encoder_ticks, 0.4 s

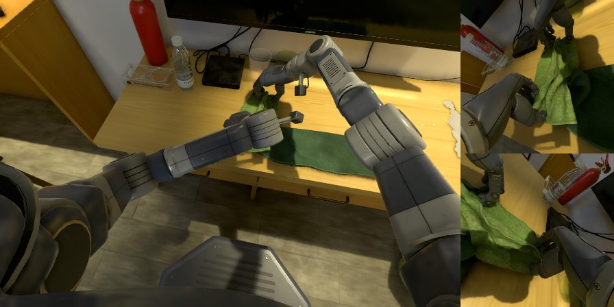R joints -6 72 -53 8 91 -63 -85, 670 0 520, 10 3 -99, 15 99 4, 29, tips 14 26 124, 21 70 125, 4 70 125, -13 70 122, -28 72 109. L joints 11 40 -70 89 -1 -101 85, 493 48 517, 1 0 -100, -86 -51 -1, 37, tips 14 -20 124, 21 -72 125, 4 -72 125, -12 -73 122, -28 -74 109. Torso joints 260. Camera 97 13 1105, 49 10 -86, 20 -98 0
1981,2871,1449,2135,3078,1333,1077,29,14,26,124,21,70,125,4,70,125,-13,70,122,-28,72,109,2176,2499,1256,3059,2037,900,3015,37,14,-20,124,21,-72,125,4,-72,125,-12,-73,122,-28,-74,109,260

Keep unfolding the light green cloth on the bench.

2114,2800,1360,2363,3020,1423,1346,32,16,22,125,21,69,125,4,69,125,-13,70,122,-28,72,109,2284,2516,1202,3071,2091,1049,2842,36,15,-21,124,21,-72,125,4,-72,125,-12,-71,122,-28,-72,109,259
